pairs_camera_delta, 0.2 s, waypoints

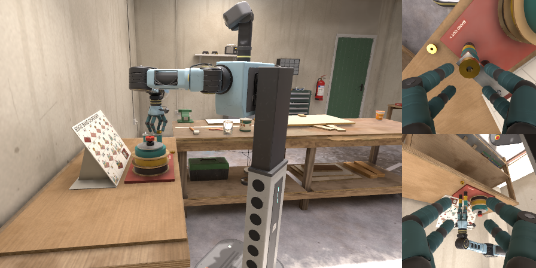R 123 -263 1588, -47 84 -28, 73 18 -66, 46, tips 19 -31 131, 19 31 131, -19 30 131, -19 -31 131. L -244 -25 1323, -2 97 25, -60 19 -78, 40, tips 19 28 131, 19 -28 131, -19 -28 131, -19 28 131. Base. Camera 1322, 2 -97 -26

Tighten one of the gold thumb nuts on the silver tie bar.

R: position x=+0 y=+0 z=+1 rotation rx=+0.1 ry=+0.7 rz=+0.2 grip=+1 thumb thumb_x=-1 thumb_y=+0 thumb_z=+0 index index_x=+0 index_y=+1 index_z=+0 middle middle_x=+0 middle_y=+0 middle_z=+0 ring ring_x=+0 ring_y=+0 ring_z=+0 | L: position x=+0 y=+0 z=+0 rotation rx=-0.1 ry=-0.9 rz=-0.2 grip=-21 thumb thumb_x=+0 thumb_y=-12 thumb_z=+0 index index_x=+0 index_y=+11 index_z=+0 middle middle_x=+0 middle_y=+11 middle_z=+0 ring ring_x=+0 ring_y=-12 ring_z=+0 | base forward=+0 left=+0 turn_left=+0.0
